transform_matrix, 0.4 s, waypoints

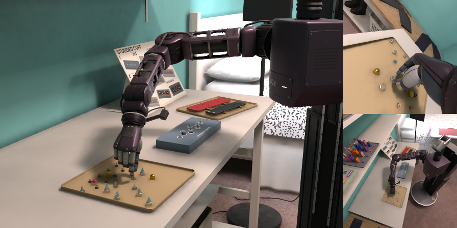R 526 -14 32, 0 0 -100, 46 89 0, 6, tips 13 26 105, 13 52 106, 6 37 62, -9 34 55, -18 33 50. Base. Camera 695 994 475, -25 -93 -27, -97 26 0
matrix: -0.890 0.455 0.002 0.526 0.455 0.890 0.000 -0.014 -0.001 0.001 -1.000 0.032; gripper: 0.006; thumb: 0.013 0.026 0.105; index: 0.013 0.052 0.106; middle: 0.006 0.037 0.062; ring: -0.009 0.034 0.055; little: -0.018 0.033 0.050
base: 0.000 0.000 0.000

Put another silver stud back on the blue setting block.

matrix: -0.889 0.457 0.003 0.526 0.457 0.889 0.002 -0.014 -0.001 0.003 -1.000 0.019; index: 0.013 0.053 0.106; little: -0.018 0.033 0.049
